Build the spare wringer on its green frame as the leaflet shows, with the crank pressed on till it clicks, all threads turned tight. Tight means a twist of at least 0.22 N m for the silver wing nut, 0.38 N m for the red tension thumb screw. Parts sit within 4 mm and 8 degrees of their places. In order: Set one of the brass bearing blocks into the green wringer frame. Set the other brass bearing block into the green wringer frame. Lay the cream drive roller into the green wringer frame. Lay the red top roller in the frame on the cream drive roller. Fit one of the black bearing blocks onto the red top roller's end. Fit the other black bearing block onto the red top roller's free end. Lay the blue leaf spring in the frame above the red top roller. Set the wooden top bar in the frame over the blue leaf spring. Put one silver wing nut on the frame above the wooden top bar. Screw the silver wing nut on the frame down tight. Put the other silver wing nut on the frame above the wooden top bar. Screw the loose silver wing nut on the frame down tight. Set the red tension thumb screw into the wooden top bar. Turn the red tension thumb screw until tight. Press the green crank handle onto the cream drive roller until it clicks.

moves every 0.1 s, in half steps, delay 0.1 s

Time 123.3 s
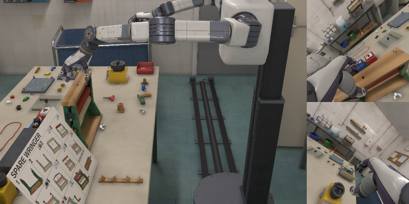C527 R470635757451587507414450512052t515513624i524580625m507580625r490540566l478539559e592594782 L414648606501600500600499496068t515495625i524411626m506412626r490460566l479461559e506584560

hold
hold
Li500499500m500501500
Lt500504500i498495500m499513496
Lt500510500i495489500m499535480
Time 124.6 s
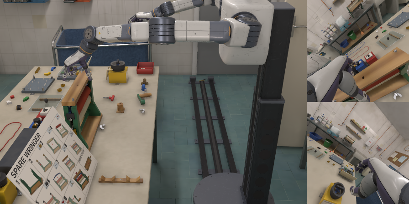C527 R470635757451587507414450512052t515513624i524580625m507580625r490540566l478539559e592594782 L414648606501600500600499496071t515513623i515396624m506456575r490460566l479461559e506584560

hold
L509500500499504502500t500483502i500512501
L526500502495514506500
L545500505490524511500t500485501i500512500
L556498509488530514500t500490500i500510500
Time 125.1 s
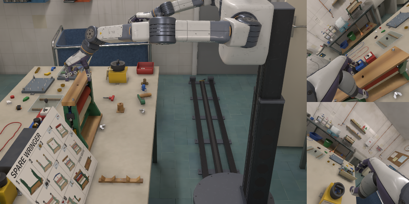C527 R470636757451587507414450512052t515513624i524580625m507580625r490540566l478539559e592594782 L416648607499600499600500492053t515500625i515407626m506457574r490460566l479461559e507583558

L561500509488534514500t500493500i500508500m500500499r500500499
L558500510488534514500t500496500i500504500m500499500r500500501e524482454
L552502509488534514500t501490499i501509499m500500499r500500499e521482464
L543502509488534514500t501478497i501521498m500500497r500500497l500500497
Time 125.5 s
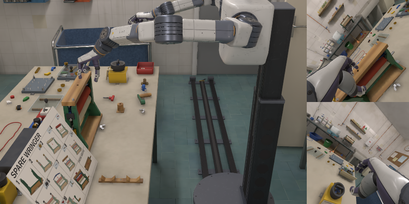C527 R470635757451587507414450512052t515513624i524580625m507580625r490540566l478539559e592594782 L427647608488599491595509469038t515490625i515416626m506456574r490460566l479461559e512579547

L534502509486534513500t500502500i500499500m500500501r500499500l500501500
L528500508486534513500r500500501l500500501
L525502508488532514500m500500502r500500502
L522502509487534516500
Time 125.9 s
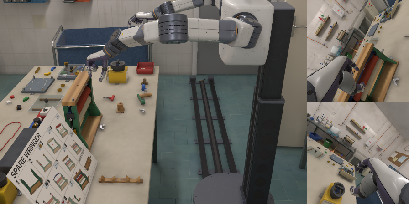C527 R470635757451587507414450512052t515513624i524580625m507580625r490540566l478539559e592595782 L434647610475596486583514446031t515485624i515421625m506456574r490460565l479461559e516577542

L522502509487534516500
L520500508488534514500
L520502508488534514500
L520502508486534513500e510488489
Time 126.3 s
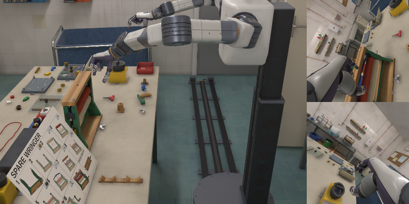C527 R470635757451587507414450512052t515513624i524580625m507580625r490540566l478539559e592595782 L438647612461591486566516427038t515490625i515417625m506456574r490460566l479461560e518578538

L520504508486534513500e509486491
L518504509487534516500e506492492
L516520508488532514500
L511542506489530512500
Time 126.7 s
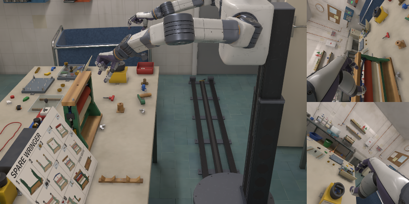C527 R470635757451587507414450512052t515513624i524580625m507580625r490540566l478539559e592594782 L442648614449585488544514411038t515490625i515417625m506456574r490460566l479461560e520576536

L502570505490526511500
L493594505492524511500
L488608505493522510500
L488614505493520510500
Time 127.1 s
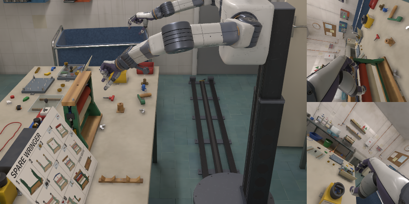C527 R470635757451587507414450512052t515513624i524580625m507580625r490540566l478539559e592594782 L442660615440579493525510404038t515490625i515417625m506456574r490460566l479461560e518585536

L488612505493520510500
L490612506493522510500
L488610505493522510500
L488606505493520510500
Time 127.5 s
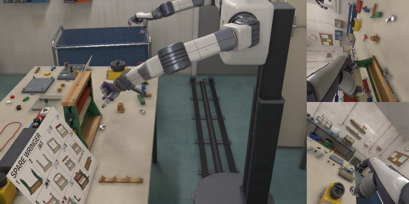C527 R470635757451587507414450512052t515513624i524580625m507580625r490540566l478539559e591594782 L439684616434575498509506401038t515490625i515417625m506456574r490460566l479461560e516604539

L491588504494516508500
L494566503495512506500
L496536503
L500516500499502502500
